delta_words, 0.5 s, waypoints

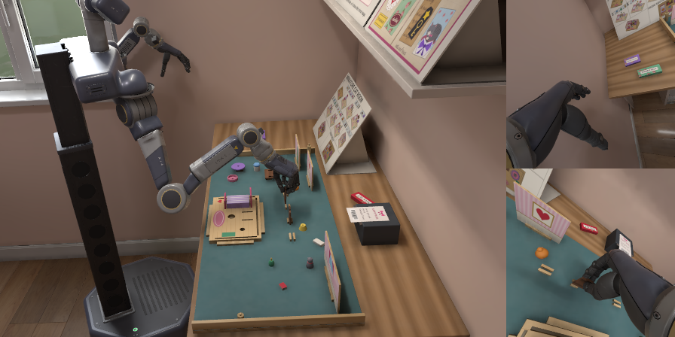R 73 807 1281, 0 100 1, 100 0 -6, 1, tips 15 38 124, 24 53 125, 6 55 125, -10 42 58, -22 41 53. L -369 607 1962, 0 100 0, -91 0 -43, 96, tips 15 12 123, 21 -106 124, 4 -106 125, -13 -107 122, -28 -104 102. Base. Camera 1697, -2 49 87, 100 4 0

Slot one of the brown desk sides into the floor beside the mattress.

R left 46 down 1 near 17 tipaway 4 cw 33 tipleft 5 close 1t501507498i499496498m500498499r500500500l500500500 L right 0 tipaway 0 B500500500
